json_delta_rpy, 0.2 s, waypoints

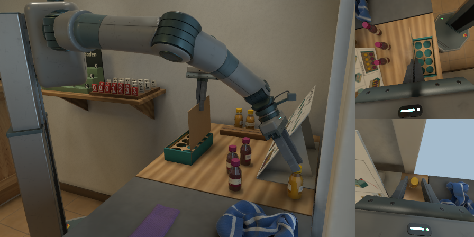R 707 -602 118, 36 -39 -85, -73 -68 0, 46. L 553 -193 209, -18 -17 -97, -69 73 0, 2. Base. Camera 108 -1287 561, 29 90 -32, 95 -31 -4

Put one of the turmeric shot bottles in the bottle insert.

{"right": {"position": {"x": 0.6, "y": -0.1, "z": -13.1}, "rotation": {"roll": 0.0, "pitch": -0.2, "yaw": 0.1}}, "left": {"position": {"x": -0.5, "y": -3.1, "z": -7.4}, "rotation": {"roll": 0.0, "pitch": -0.1, "yaw": 0.2}, "grip": 0.00}, "base": {"forward": 0.1, "left": 0.0, "turn_left": 0.0}}
